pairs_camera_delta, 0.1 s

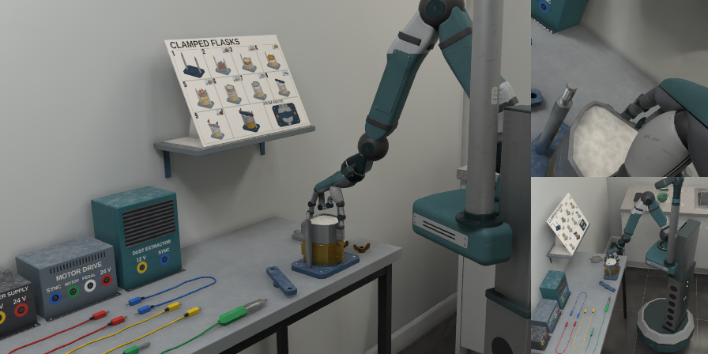R 157 112 1594, -8 99 12, -73 -14 67, 60, tips 16 -4 124, 16 98 125, 6 45 63. Base. Camera 615, -4 -97 -23

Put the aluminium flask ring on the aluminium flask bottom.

position x=+1 y=+1 z=+0 rotation rx=+0.1 ry=+0.0 rz=+0.0 grip=+7 thumb thumb_x=+0 thumb_y=-7 thumb_z=+0 index index_x=+0 index_y=+5 index_z=+0 middle middle_x=+0 middle_y=-1 middle_z=+4 | base forward=+0 left=+0 turn_left=+0.0
